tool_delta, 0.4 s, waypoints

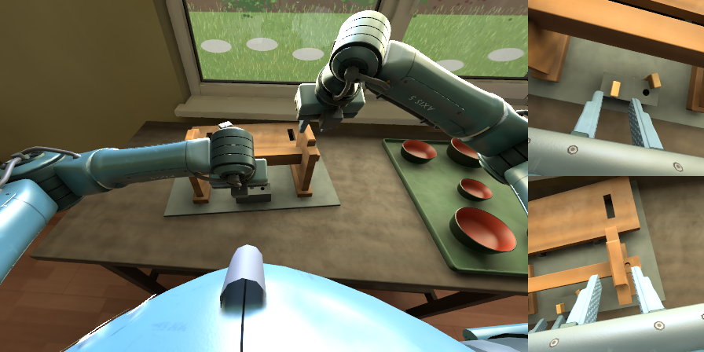R 114 256 393, -4 87 50, 100 0 8, 40. L -54 374 316, -4 89 46, 100 0 7, 34. Base. Camera 477, 0 73 68, 100 0 0

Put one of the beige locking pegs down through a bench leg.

R500500501 L499498542 B500500500
